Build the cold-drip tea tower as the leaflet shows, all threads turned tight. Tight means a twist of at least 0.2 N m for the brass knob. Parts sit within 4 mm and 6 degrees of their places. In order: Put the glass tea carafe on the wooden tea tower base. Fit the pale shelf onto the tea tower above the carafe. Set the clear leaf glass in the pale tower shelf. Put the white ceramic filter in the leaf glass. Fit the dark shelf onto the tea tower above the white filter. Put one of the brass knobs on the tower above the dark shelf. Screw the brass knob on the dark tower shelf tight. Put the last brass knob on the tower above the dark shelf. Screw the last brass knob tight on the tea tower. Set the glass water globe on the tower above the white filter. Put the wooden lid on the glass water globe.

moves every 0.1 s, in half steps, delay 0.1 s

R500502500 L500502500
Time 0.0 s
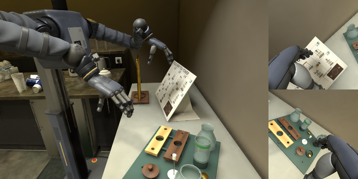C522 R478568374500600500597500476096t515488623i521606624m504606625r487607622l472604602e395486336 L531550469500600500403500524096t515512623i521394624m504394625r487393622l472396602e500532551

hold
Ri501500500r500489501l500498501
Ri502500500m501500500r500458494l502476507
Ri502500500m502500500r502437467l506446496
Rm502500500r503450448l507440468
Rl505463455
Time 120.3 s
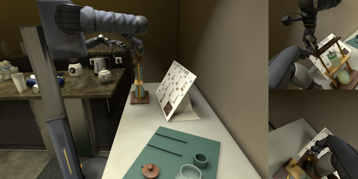C522 R502550552499600501599501511018t514529624i524562625m507563625r490542556l478542551e506501471 L464548575539583460425554539096t515512623i521394624m504394625r487393622l472396602e355542588

R500502500497570500500t502510498i499495499m499496499
R501500502497532500500t499500500i500501500m500500501
R501500502t500498500i500501500m500501500
Rt501497500i500503500m501503500
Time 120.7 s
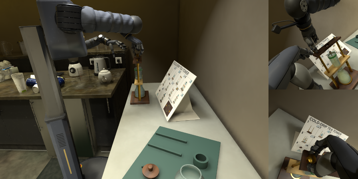C522 R502550553500600501596500471021t513528624i524563625m506564626r490542556l478542551e499500482 L464548575539583460425554539096t515512623i521394624m504394625r487393622l472396602e355542588

Rt501497500i500504500m500503499
Rt500497500m500504500
R500502500500502500500t500498500i500503500m500503500r500498502l500499501
Rt501499500i500502500m500502500r500498506l501498505
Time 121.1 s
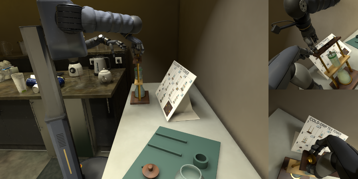C522 R502550553500600500596500471028t514524624i524567625m507568625r490542556l478542551e499500482 L464548575539583460425554539096t515512623i521394624m504394625r487393622l472396602e355542588

R500502497500470500500i500502500l500499504
R502502499500422500500l501498504e542480444
R503500498500390500500m500501500r500500502l501498503
R502500496500382500500r500500502l501499503e554476407
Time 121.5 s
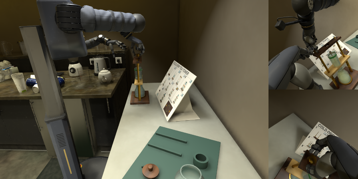C522 R502550553500600500600500508031t515524624i524570625m507569625r490540562l478539556e503499477 L464548575539583460425554539096t515512623i521394624m504394625r487393622l472396602e355542588

R499502496500382500500r500500502
R499502498500380500500r500500502
R498502501501390502500r500500502l500500501e524486430
R498500501501408502500
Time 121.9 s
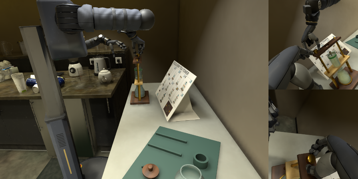C522 R502550552500600499557501582031t515524624i524570625m507570625r490540565l479539558e513496458 L464548575539583460425554539096t515512623i521394624m504394625r487393622l472396602e355543588

R501500502503418500500e510486467
R501502502501422502500
R503500500501424502500
R503500500501426502500
